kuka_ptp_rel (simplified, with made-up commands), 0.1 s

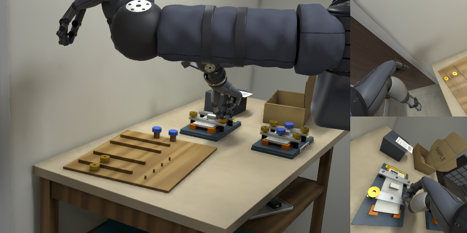R joints 43 67 -62 84 47 -98 133, 435 -567 58, 0 0 -100, -42 -91 0, 0, tips 27 46 119, 22 56 124, 5 61 124, -10 43 56, -22 41 51. L joints 86 13 -67 86 49 -97 62, 612 -5 357, 0 0 -100, -100 0 0, 96, tips 15 12 123, 21 -106 124, 4 -106 125, -13 -107 122, -28 -104 102. Torso joints 750. Base. Camera 72 1142 578, 28 -92 -29, -95 -30 6

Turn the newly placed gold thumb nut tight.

R: PTP_REL {A1 0.02, A2 -0.07, A3 -0.01, A4 -0.19, A5 -0.01, A6 0.07, A7 -0.11}
R: GRIP(18.2)
R: SET_thumb({thumb_x 0.0, thumb_y -4.5, thumb_z 0.7})
R: SET_index({index_x 0.2, index_y 2.9, index_z 0.5})
R: SET_middle({middle_x -0.1, middle_y 2.9, middle_z 0.6})
L: PTP_REL {A1 0.02, A2 -0.12, A3 -0.04, A4 -0.19, A5 -0.02, A6 0.05, A7 -0.05}
